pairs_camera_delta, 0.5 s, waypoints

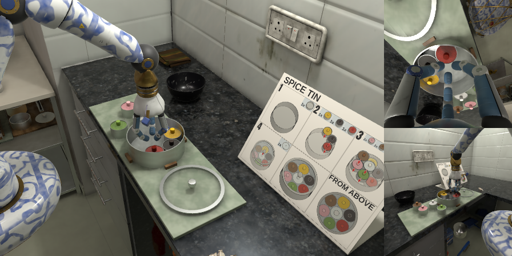R -120 21 1054, 1 79 61, -88 -29 39, 17, tips 0 -16 145, 15 8 146, -14 8 146. Base. Camera 766, 0 -79 -61

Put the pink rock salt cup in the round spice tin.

position x=-83 y=-123 z=+139 rotation rx=-0.1 ry=-0.2 rz=+0.1 grip=+3 thumb thumb_x=+0 thumb_y=-1 thumb_z=+1 index index_x=+1 index_y=+1 index_z=+1 middle middle_x=-1 middle_y=+1 middle_z=+1 | base forward=+0 left=+0 turn_left=+0.0
